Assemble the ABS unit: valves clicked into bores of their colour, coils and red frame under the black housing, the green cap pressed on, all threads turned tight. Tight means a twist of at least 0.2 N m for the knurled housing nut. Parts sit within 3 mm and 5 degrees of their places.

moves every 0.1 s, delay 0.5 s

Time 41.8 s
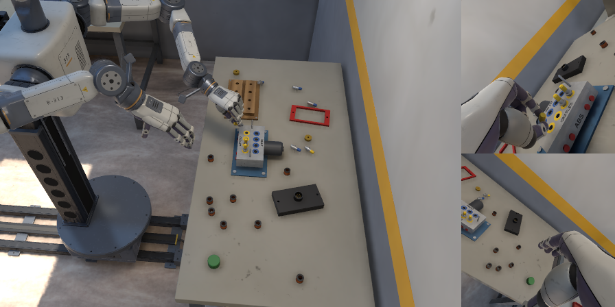C551 R460696424500600500600500492096t515488623i521606624m504606625r487607622l472604602e363650384 L506762499546586477434550555000t515463623i516441625m507456566r490458559l478459553e443715601

L509500493480478508500e500507475
L514499490482491505500e502499489
L516499489482495503500t501492498i501508498e501500493
L512506491482496503500t501494498i501507498l500500499e496509496
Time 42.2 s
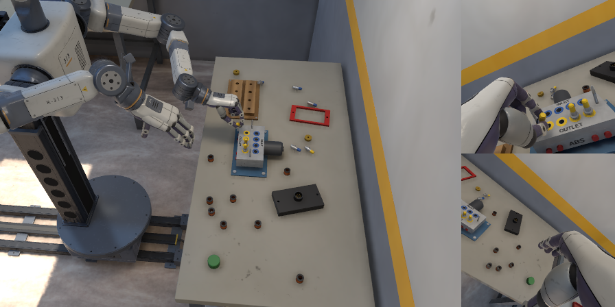C551 R460696423500600500600500492096t515488623i521606624m504606625r487607622l472604602e363650384 L506763498545585474411542483000t515463623i516442625m507455563r490457556l478458551e442731587

L508511495482496503500t501496499i501504499e492513501
L503511499487497502500t500497499i500503499m500500501r500500501l501500501e493512504
L501506501493498501500m499501502l501501502
Lr500501502
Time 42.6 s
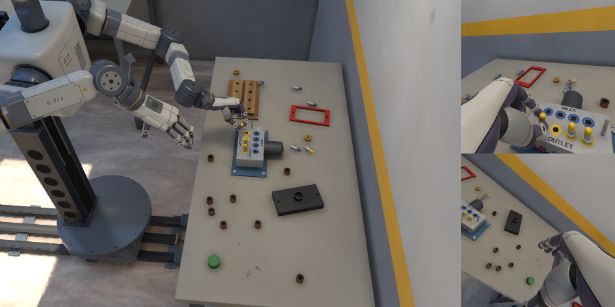C551 R460696423500600500600500492096t515488623i521606624m504606625r487607622l472604602e363650384 L510762495545582465421519442000t515463623i516442625m507455563r490457556l478458551e442736576

Li501504499m500501502l500501502
Lm500500502r500501502
L499501499
L499503499
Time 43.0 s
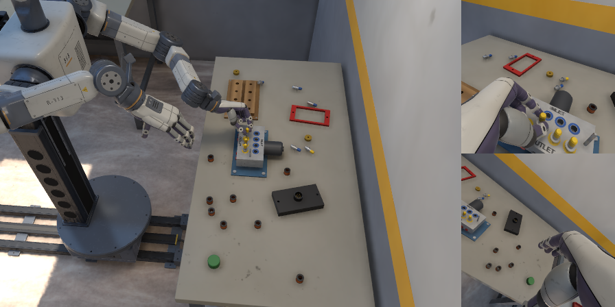C551 R460696423500600500600500492096t515488623i521606624m504606625r487607622l472604602e363650384 L513765492544574449424501435000t515463624i516441625m507455563r490457556l478458551e439740575

L498504498
L498504498501500500500
L498504498
L499505499
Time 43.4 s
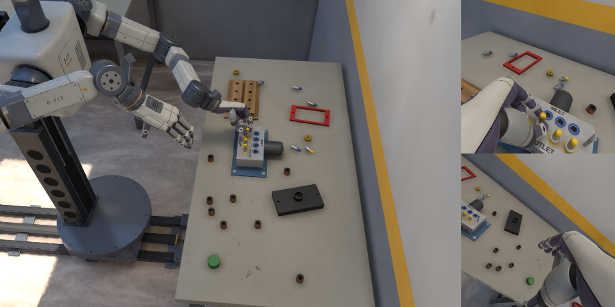C551 R460696423500600500600500492096t515488623i521606624m504606625r487607622l472604602e363650384 L514765492544573448424500435000t515463624i516441625m507456566r490458559l478459553e439740576

L499506500
L499508501
L499510501
L501512500t501496499i500505498
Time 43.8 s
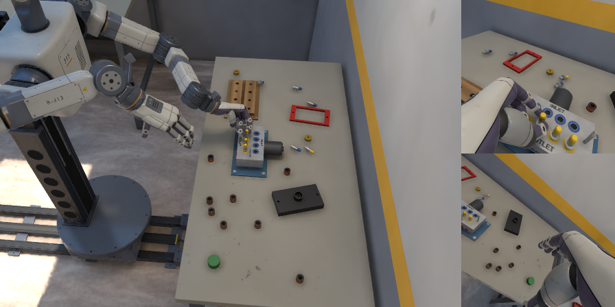C551 R460696424500600500600500492096t515488623i521606624m504606625r487607622l472604602e363650384 L513767491544574449424500435000t515463624i516441625m506456567r490458559l478460554e439741575

L502512499t501495499i501506498m500500499r499500499
L500510501t500493498i500507498m500500498r499499498l501499499
L498508502i501508498l500499498
L500507501t499491497i501509497m500499498r500499498
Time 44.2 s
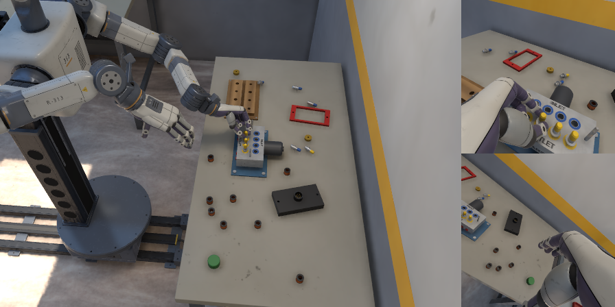C551 R460696423500600500600500492096t515488623i521606624m504606625r487607622l472604602e363650384 L512769491544574449424501435000t515463623i516441625m506456567r490458559l478460554e438742575

L501506499i502510496m500499498r500499498
L501502498l500500499
L500500498i501510497
hold
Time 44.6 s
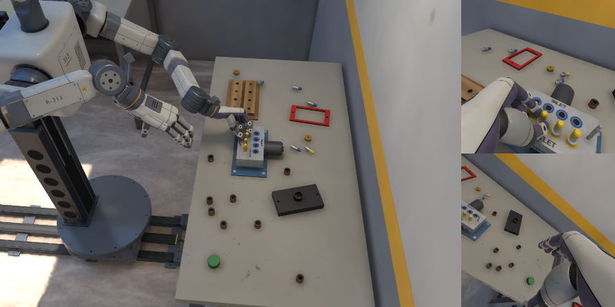C551 R460696424500600500600500492096t515488623i521606624m504606625r487607622l472604602e363650384 L513771491545573449424501435000t517463624i516441625m506456566r490458559l478459554e438743575

hold
hold
L500500499t500494498i501507498
L500499499t500499500i500502500
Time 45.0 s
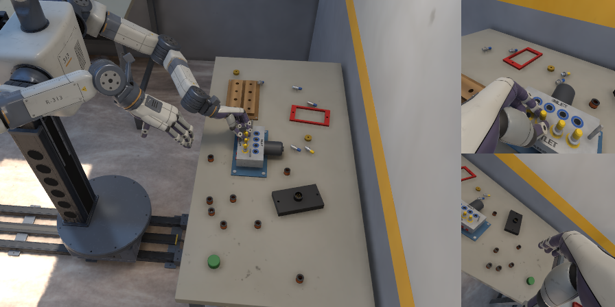C551 R460696424500600500600500492096t515488623i521606624m504606625r487607622l472604602e363651384 L513771492545573449424501435000t517462623i517441625m506455563r490457556l478459552e437743575

L500493499t500502500i500499500e503494502
L500487500t500502500i500498500
L500481500500501499500
L500479500501502500500
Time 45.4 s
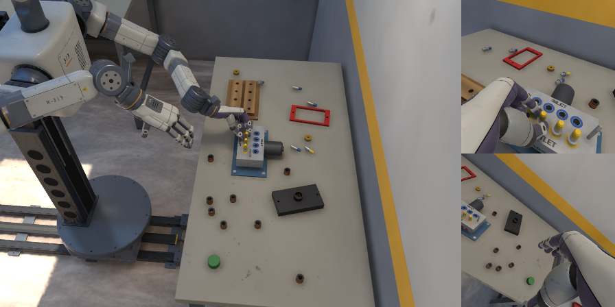C551 R460696424500600500600500492096t515488623i521606624m504606625r487607622l472604602e363651384 L513771491544574449424501435000t516462623i516441625m506455563r490457556l478459551e438743575

L501471501504506500500i500501500
L502467504507511500500t500502500i499500500m500500503r500500503l500500502e511477511
L504472514509515500500t500503501m500501506r500502506l500501503
L507484526511516501500t499503501i499499500m500501504r500501504l501503504
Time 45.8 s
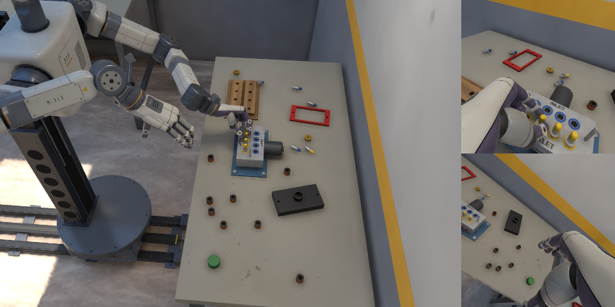C551 R460696423500600500600500492096t515488623i521606624m504606625r487607622l472604602e363650384 L513767491544574449424501435003t516465624i516439625m506455563r490457556l478459551e439741575

L509498538511517501500t500503501i500499500m500501506r500502506l501502505
L511506545511517501500m500501505r500502504l501500503
L512512549511517501500t500501500m500500505l500499503e491487545
L512512549510517501500r500500502l501500502e490484543
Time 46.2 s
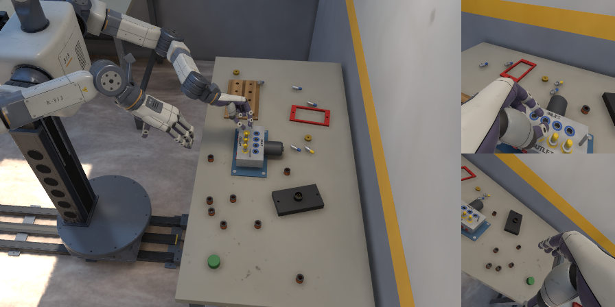C551 R460696423500600500600500492096t515488623i521606624m504606625r487607622l472604602e363650384 L513756492539577449418505444003t516465624i516439625m506455565r490457558l478459552e441736577

L511512548510517501500m500500502
L511512549511517501500
L512512548511517500500l500500501
L512512548511517500500
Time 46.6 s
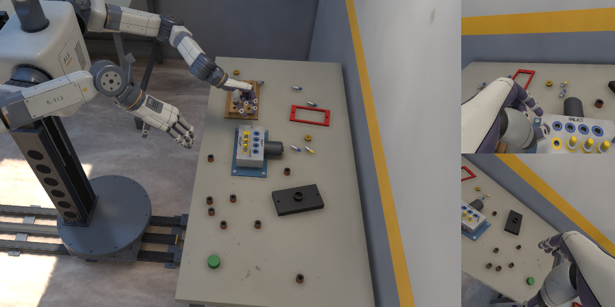C551 R460696424500600500600500492096t515488623i521606624m504606625r487607622l472604602e363650384 L516756507527585455407511465006t515468625i516438625m507457572r490460564l478461557e441730592

L511512548511517501500
L511512548511517501500e493484518
L511512548511517501500
L511513547511517500500
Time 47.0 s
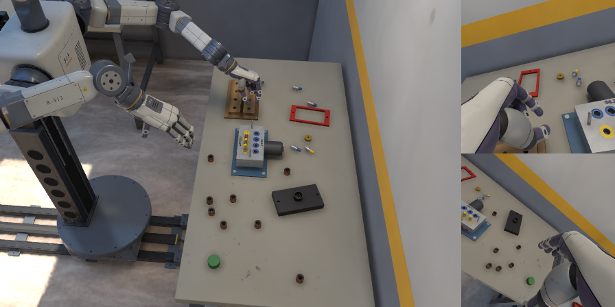C551 R460696423500600500600500492096t515488623i521606624m504606625r487607622l472604602e363650384 L520761527516591463401513490006t515469624i516438625m507457574r490460566l479461559e437724607

L511513548511517500500
L511513548511518500500
L511512548511517501500
L510512546511517501500
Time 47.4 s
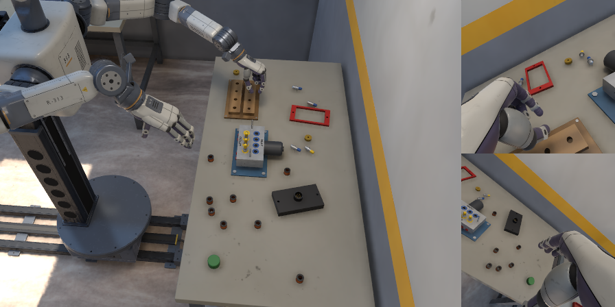C551 R460696423500600500600500492096t515488623i521606624m504606625r487607622l472604602e363650384 L524766547507596474402512515006t515469624i516438625m507457574r490460566l478461560e433719616

L509511540510515500500
L507510532508513500500
L504506519
L502502508502503500500
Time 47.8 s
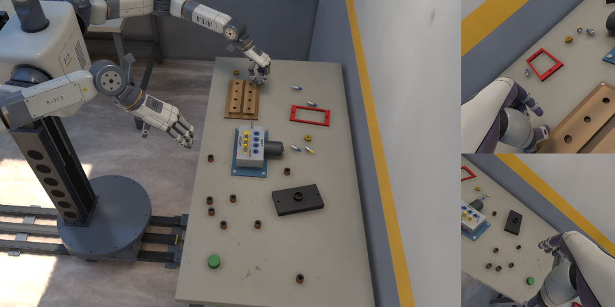C551 R460696424500600500600500492096t515488623i521606624m504606625r487607622l472604602e363650384 L528771566502599487408507539006t515469624i516438625m507457574r490460566l478461560e432716619

L500500501
hold
hold
L500503497507502500500t500502500i500498500
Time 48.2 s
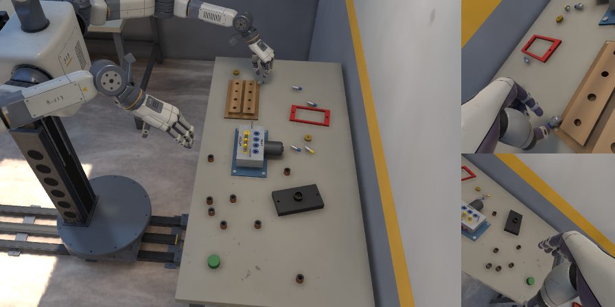C551 R460696424500600500600500492096t515488623i521606624m504606625r487607622l472604602e363650384 L531775582500600499417501556006t515469624i516438625m507457574r490460566l478461560e433717616

L501506494514505500500
L501508490518506500500e510491488
L501508491518506500500e509491488
L500508492518506499500e510494488
L500509493517506499500e508496488
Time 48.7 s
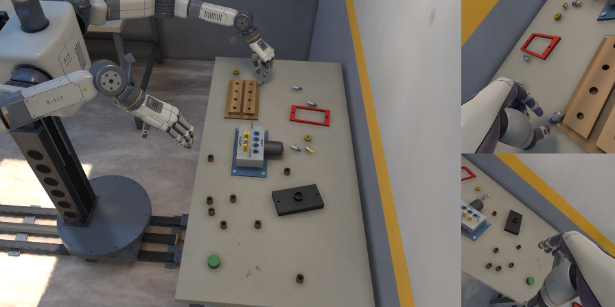C551 R460696423500600500600500492096t515488623i521606624m504606625r487607622l472604602e363650384 L532775583500600500418500557006t515469624i516438625m507457574r490460566l478461560e434718615

L500510494514506500500
L500511495511504500500
L500512497507502500500
L500512499
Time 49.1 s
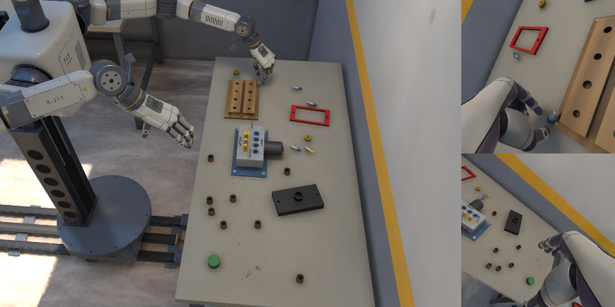C551 R460696423500600500600500492096t515488623i521606624m504606625r487607622l472604602e363650384 L532778581501598521422488561009t515471624i516436625m507457574r490460566l478461560e437715611

L500508500
hold
Li499499500
Li499498500
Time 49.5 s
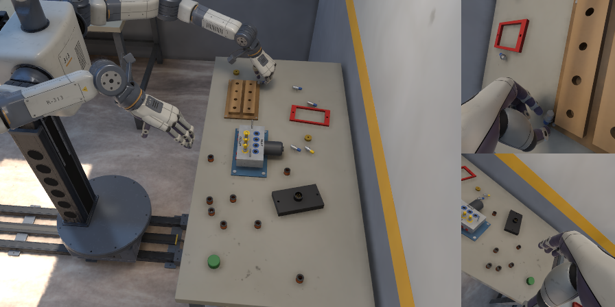C551 R460696423500600500600500492096t515488623i521606624m504606625r487607622l472604602e363650384 L532782579503592540427475563009t515471624i516436625m507457574r490460566l478461560e440714607

L500502501
L500502501500500500500t500495500i500503501
Li500502501
Lt500495500i500503501
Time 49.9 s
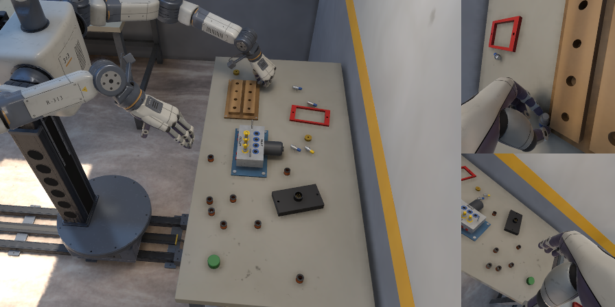C551 R460696423500600500600500492096t515488623i521606624m504606625r487607622l472604602e363650384 L532784579504591542427474563009t515471624i516437625m507457574r490460566l478461560e441715605

Lt500495500i501506500
Lt500500499i501506500
Lt500501500
Lt501495498i501505498l500500499
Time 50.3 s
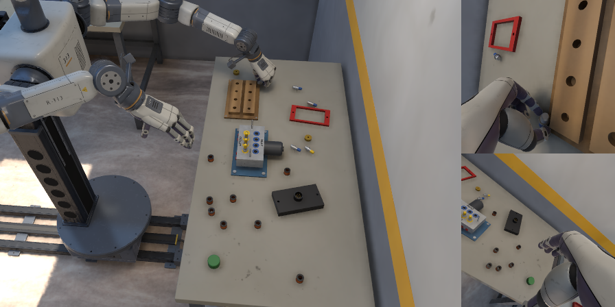C551 R460696423500600500600500492096t515488623i521606624m504606625r487607622l472604602e363650384 L532785579504591542427474563008t515470624i515438625m507457574r490460566l478461560e441715605

Lt501488497i501507497m500500497r500500497l500500498
Lt502484495i502509496l501500497
Lt502485496m500500497r500500497
L500499501t502487496m500500497r500500497l501499497
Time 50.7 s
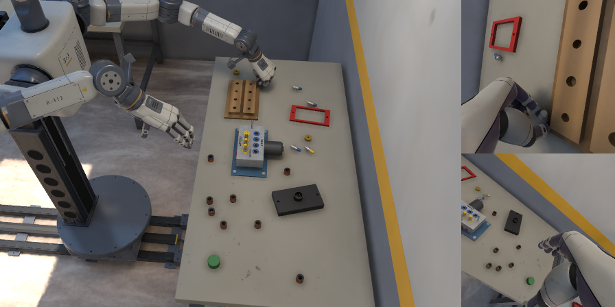C551 R460696423500600500600500492096t515488623i521606624m504606625r487607622l472604602e363650384 L532784579505591542427474563001t515466625i516442626m507457574r490460566l478461560e441715605

L500495500t502488497m500500497
L500489500499504500500t502490497m500500497r500500497l500500498
L499482500500510498500t502495498i500506498m500500497r500500497l500500498
L496480497500515497500t502496499i500505499m500500497r500499498
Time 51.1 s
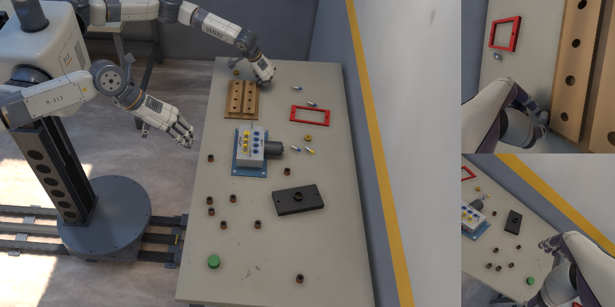C551 R460696423500600500600500492096t515488623i521606624m504606625r487607622l472604602e363650384 L532785579504591542427474563000t514465624i516444625m507457572r490460564l478461558e440715605

L493484492500517497500m500499498l500499499
L489491486499519497500
L487496482498520497500r500499500
L485499479498520497500e492500512
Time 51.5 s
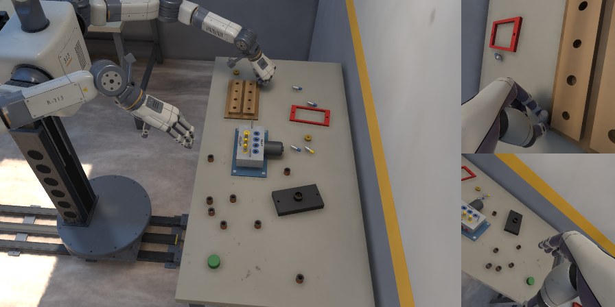C551 R460696423500600500600500492096t515488623i521606624m504606625r487607622l472604602e363650384 L532783579505591542428474564000t515464624i517443625m507456569r490460561l479460555e440715606

L485499478498519496500m500500501
L484499478498519496500
L484500478498520497500
L484500479498520497500
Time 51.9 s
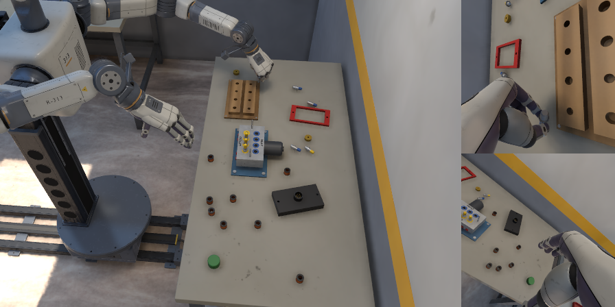C551 R460696424500600500600500492096t515488623i521606624m504606625r487607622l472604602e363650384 L530776576518590539443477579001t515465624i516443626m507456566r490459559l478459553e437713612

L485500479498519497500
L485500478498519497500
L485500478498519497500
L488500483498516498500
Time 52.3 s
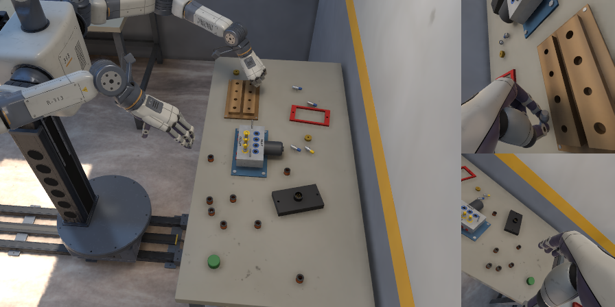C551 R460696423500600500600500492096t515488623i521606624m504606625r487607622l472604602e363650384 L525776567532590530466481592001t516465624i516443626m507456566r490458559l478459553e434714616

L494499492
L499500498499503500500
hold
hold
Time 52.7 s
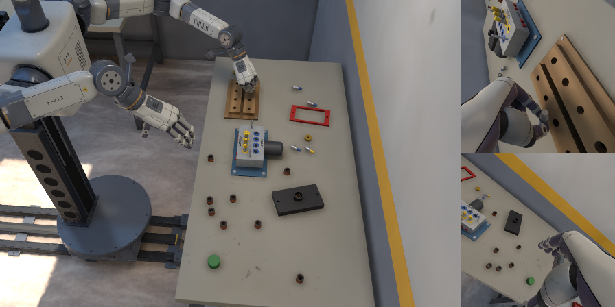C551 R460696424500600500600500492096t515488623i521606624m504606625r487607622l472604602e363650384 L519776558543589518491485598001t516465624i516443626m507456567r490458559l478459553e432716618

L494500492499507499500
L488499483498515498500
L485499478498519498500
L486499478497520498500e502504495
